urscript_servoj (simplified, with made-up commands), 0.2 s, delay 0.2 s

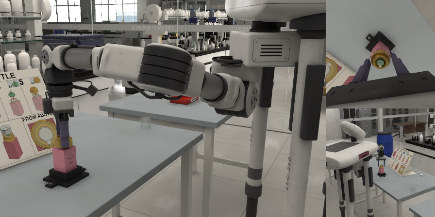R joints -59 108 86 107 -108 -88 -72, 712 29 117, 1 1 -100, -39 92 0, 56. Torso joints 594. Base. Camera 469 915 428, -3 -97 -25, -100 3 0
servoj([-1.0326, 1.8844, 1.4978, 1.8725, -1.8765, -1.5411, -1.2526])
rq_move(126)
set_torso([0.594])
set_base([0.000, 0.000, 0.0000])

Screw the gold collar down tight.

servoj([-1.0290, 1.8799, 1.4984, 1.8708, -1.8742, -1.5471, -2.0594])
rq_move(124)
set_torso([0.596])
